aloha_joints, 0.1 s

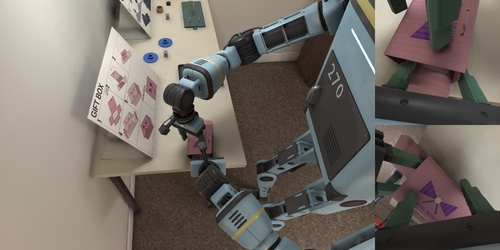R joints 60 12 -63 74 65 -94 -4, 434 -37 843, -24 16 -96, 80 -53 -29, 72. L joints 34 24 -52 92 65 -54 -46, 389 0 797, 7 -71 -70, -99 -11 2, 64. Torso joints 508. Base. Camera 434 380 1574, 3 -55 -83, -100 -6 1
[0.588, 0.413, -0.913, 1.607, 1.135, -0.949, -0.809, 0.58, 1.047, 0.217, -1.105, 1.294, 1.140, -1.639, -0.068, 0.65, 0.508, 0.000, 0.000, 0.000]

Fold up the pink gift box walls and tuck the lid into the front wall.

[0.593, 0.406, -0.917, 1.587, 1.135, -0.960, -0.802, 0.58, 1.051, 0.227, -1.115, 1.327, 1.122, -1.637, -0.019, 0.65, 0.507, 0.000, 0.000, 0.000]
